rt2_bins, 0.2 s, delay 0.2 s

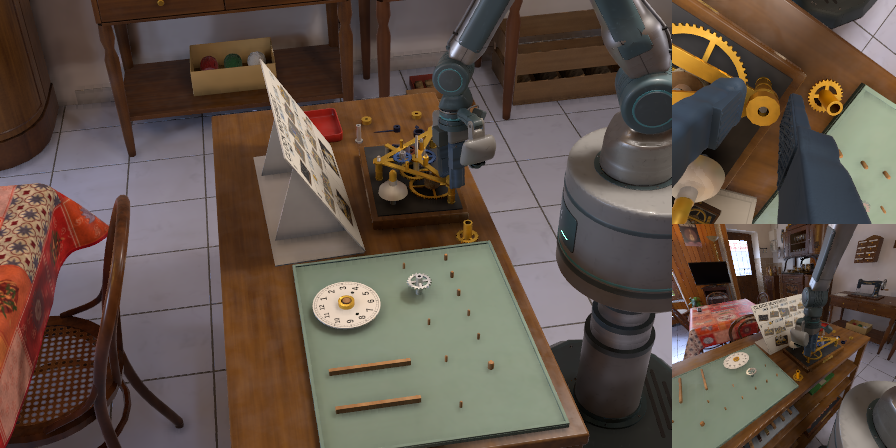R 404 -11 101, -5 9 -99, -40 91 10, 31. Base. Camera 555 1607 1242, 5 -79 -61, -100 -3 -5

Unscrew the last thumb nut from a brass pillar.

0 133 126 128 128 127 46 167 128 128 128
